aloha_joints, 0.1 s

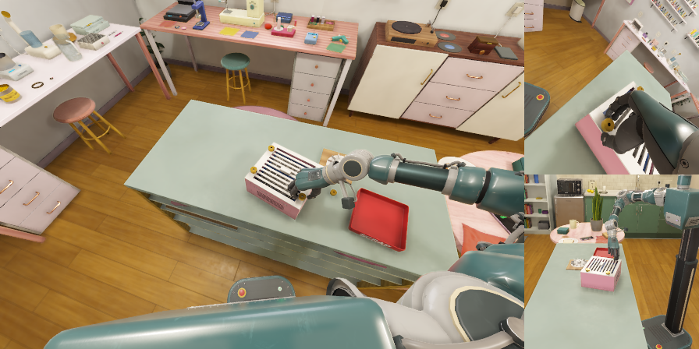R joints 67 72 -100 116 95 -34 -44, 391 -174 133, 1 0 -100, 25 97 0, 32, tips 15 24 124, 24 70 125, 6 70 125, -10 40 66, -21 39 59. Torso joints 822. Base. Head -5 58. Camera 121 -11 729, 53 -4 -85, -9 -100 0
[1.174, 1.249, -1.746, 2.018, 1.662, -0.595, -0.774, 0.33, 0.015, 0.024, 0.124, 0.024, 0.070, 0.125, 0.006, 0.070, 0.125, -0.010, 0.040, 0.066, -0.021, 0.039, 0.059, 0.822, 0.000, 0.000, 0.000, -0.086, 1.012]

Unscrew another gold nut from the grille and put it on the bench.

[1.111, 1.292, -1.722, 2.109, 1.256, -0.497, -0.206, 0.33, 0.015, 0.023, 0.124, 0.024, 0.070, 0.125, 0.006, 0.070, 0.125, -0.010, 0.040, 0.066, -0.021, 0.039, 0.060, 0.822, 0.000, 0.000, 0.000, -0.084, 1.009]
